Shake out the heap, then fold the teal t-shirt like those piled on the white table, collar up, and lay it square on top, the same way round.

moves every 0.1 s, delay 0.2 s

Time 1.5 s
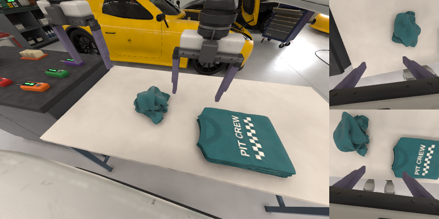C550 R522562316500600500596500473128e582507272 L429551347500600500596500473128e391492283 E516549

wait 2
L498499500
L494498499501499500500
L490497499
L487495498501499500500e495498492
L484494498502498500500e494497490
L481493497502497501500e491499488
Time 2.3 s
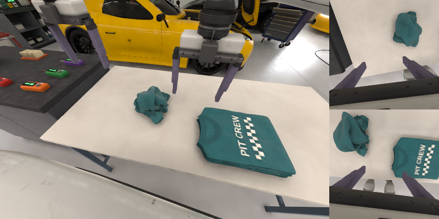C550 R522562316500600500596500473128e582507272 L425550347500600501597500474128e389491280 E516549

L478493496502497500500e489501487
L475493494502497500500e487502485
L473493493502497500500e486503483
L472494492502497499500e486504482
L472496491502497499500e485506481
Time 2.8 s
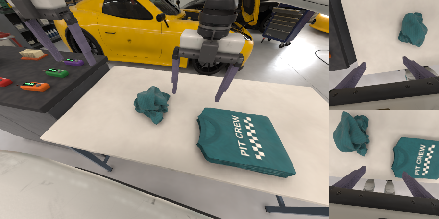C550 R522562316500600500596500473128e582507272 L413546344500600506598501480128e383492272 E516549

L472498489502497499500e484509481
L472499488502497498500e484511481
L473502487501498498500e485513481
L476505487501499497500e485515483
L479507488501500497500e485517484
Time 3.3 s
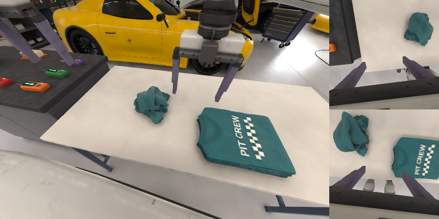C550 R522562316500600500596500473128e582507272 L397545338504599510599498484128e374498262 E516549

L482509488501500496500e486520486
L486512489501501496500e487522488
L491514490500503496500e489523491
L495515492500504496500
L500516494500505495500
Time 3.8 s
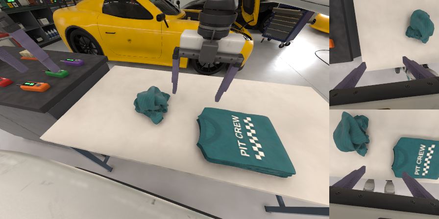C550 R522562316500600500596500473128e582507272 L389551332512599512598490482128e366510255 E516549

L504516497501506495500e493527501
L510517500501507495500e495529507
L517518504500507495500e498527512
L523520507499506494500e500526517
L531521511498505493500e503527523
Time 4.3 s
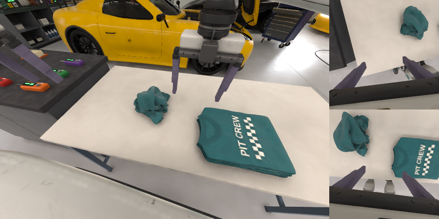C550 R522561316500600500596500473128e582507272 L393560331523597511594481471128e363524256 E516549

L540521515496504493500e508528530
Re500500500 L549521517494503493500e513524537
L556519518493502494500e518519541
L564515518493502496500e523514544
L565512515493502498500e526504543
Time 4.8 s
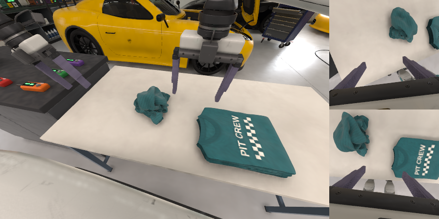C550 R522562316500600500596500473128e582507272 L415571339536593501588467467128e369538273 E516549

L560507512494501501500e527498538
L556503509495501504500e530493537
L551501507496501506500e530488533
Re500500500 L546499505498500507500e530485528
L540497504500500508500e530481524
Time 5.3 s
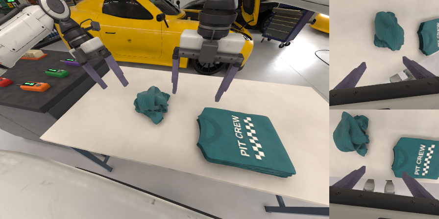C550 R522562316500600500596500473128e582507272 L448575345531594489589467468128e385536295 E516549

L535496503501500509500e529479520
L529494503502499509500e527479516
L524494503503498509500e524480512
L520494503504498508500e522480509
L516494503504498507500e519480506
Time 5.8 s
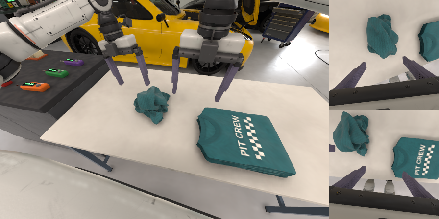C550 R522562316500600500596500473128e582507272 L466572347515599491594483469128e400525306 E516549

L512494503504498507500e518483505
L509494503504499506500e514486503
L507496502503499505500e512488502
L505497502502499504500e509491501
L503497502502499502500e506494501
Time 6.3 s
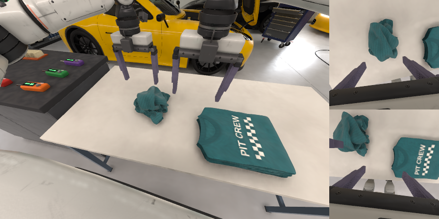C550 R522562316500600500596500473128e582507272 L472569349502600498596497472128e410516308 E516549

hold
hold
L500500500500500500500
hold
hold
L500506502500500500496
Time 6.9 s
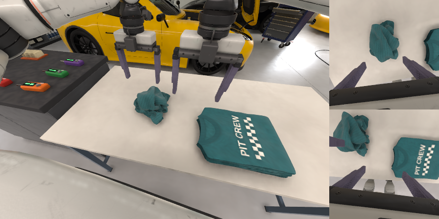C550 R522562316500600500596500473128e582507272 L473569349500600500596500472128e411515308 E516549

L501512504500500500486
L502520507
L502527508500500500474
L502533509
L501536508500500500478
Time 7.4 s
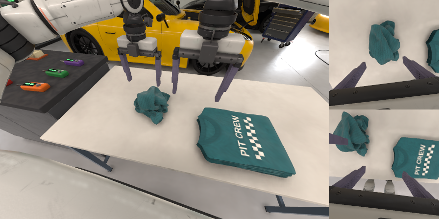C550 R522562316500600500596500473128e582507272 L473577352500600500596500473114e412518310 E516549

L501537506e502513503
L501537504e501511502
L501537503
L500537502
L500534501
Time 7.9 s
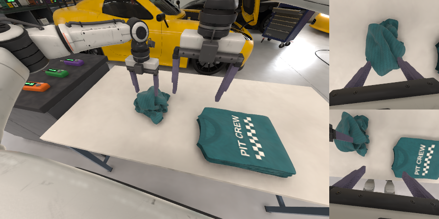C550 R522561316500600500596500473128e582507272 L474597355500600500596500473092e413526311 E516549

L500530501
L501523500
L500516500
L500508500
hold
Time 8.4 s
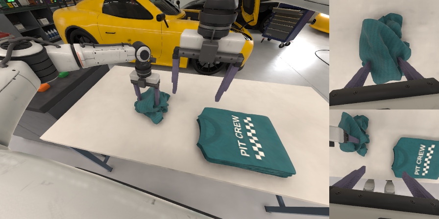C550 R522561316500600500596500473128e582507272 L474611355500600500596500472092e414533312 E516549

hold
L500501500500500500490
L500501500500500500490
L500501500500500500490
hold
L500500500500500500490
L500500500500500500490
L500500500500500500490
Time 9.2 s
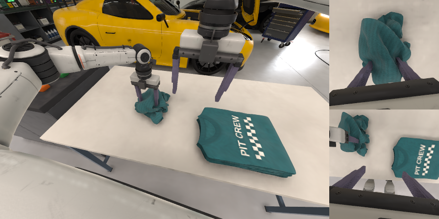C550 R522561316500600500596500473128e582507272 L474612355500600500596500473082e414533312 E516549

L500501500500500500497
hold
hold
L500500500500500500490
L500500500500500500490
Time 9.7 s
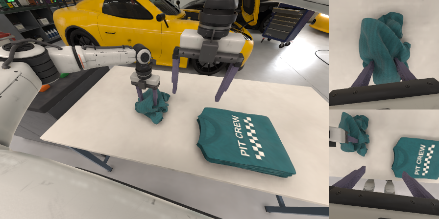C550 R522561316500600500596500473128e582507272 L474612355500600500596500473070e414533312 E516549

L500500500500500500490
hold
L500500500500500500490
L500501500500500500490
L500501500500500500490
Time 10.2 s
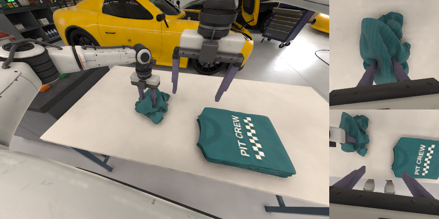C550 R522561316500600500596500473128e582507272 L474612355500600500596500473042e414533312 E516549

hold
L500500500500500500490
L500500500500500500490
L500500500500500500490
L500500500500500500490
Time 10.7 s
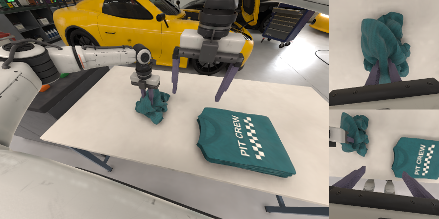C550 R522561316500600500596500473128e582507272 L474612355500600500596500473024e414533312 E516549

L500500500500500500491
L500501500500500500491
L500501500500500500492
L500501500500500500492
L500500500500500499492
hold
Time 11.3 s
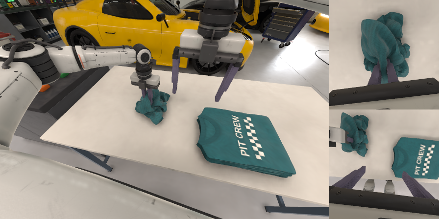C550 R522561316500600500596500473128e582507272 L474612355499600500596501473016e414533312 E516549

hold
hold
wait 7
L500493501501500500500
L500483501502500500500
L500471502504500499500e494483497
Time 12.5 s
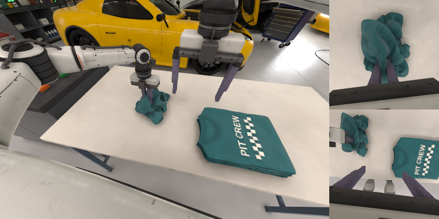C550 R522561316500600500596500473128e582507272 L474611355500600500596500473015e413533312 E516549

L501461502505500498500
L501453502506500498500
L501450502506500498500
L500448502507500498500
L500448502507500498500
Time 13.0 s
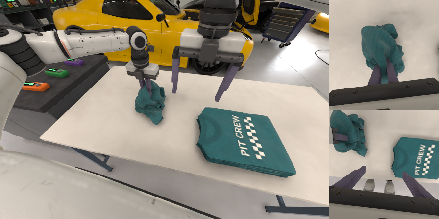C550 R522561316500600500596500473128e582507272 L474592356503600509596500473015e409523309 E516549

L501449502507500498500e495478493
L501449503507500498500e497477493
L501449503508500498500
L501450503510501497500
L502450503513502495500
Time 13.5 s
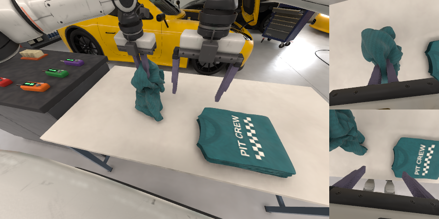C550 R522562316500600500596500473128e582507272 L475564357507597523596500473015e406513305 E516549

L503450503514503494500
L503450503514504494500e489486488
L503451504514504495500
L504451503515503495500
L504451503515503494500
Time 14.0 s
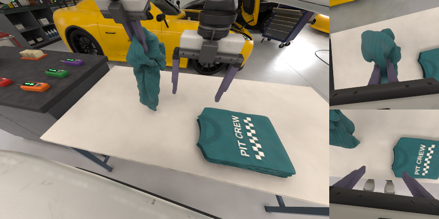C550 R522562316500600500596500473128e582507272 L476537359517588545595498468015e401505300 E516549

L504450503515503494500
L504450503514504494500e494490490
L504450502515504494500
L504449502515503494500
L504448502515503494500
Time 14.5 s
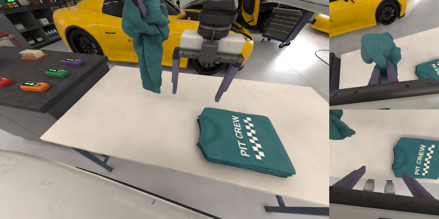C550 R522562316500600500596500473128e582507272 L478510361528571565592498461015e398500295 E516549

L504448502514503495500
L504447501514503494500e498491493
L504447501514503493500
L503446500514503493500
L504446500513503493500
